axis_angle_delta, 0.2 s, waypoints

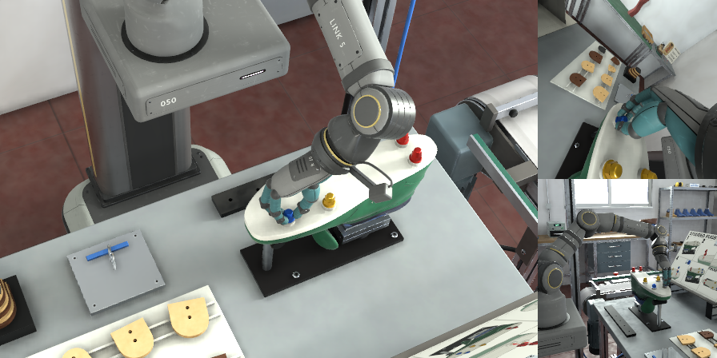R 526 -1 192, 0 0 -100, -29 -96 0, 8, tips 12 29 104, 20 47 105, 5 50 106. Base. Camera 1105 -370 1223, -51 29 -81, 44 90 5

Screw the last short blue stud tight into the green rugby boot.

position: -0.1 0.0 0.0; rotation: -0.09 0.18 0.98 0.6; gripper: 0.0; thumb: 0.1 0.5 -0.1; index: 0.0 -0.2 0.0; middle: 0.0 -0.3 -0.1
base: 0.0 0.0 0.0
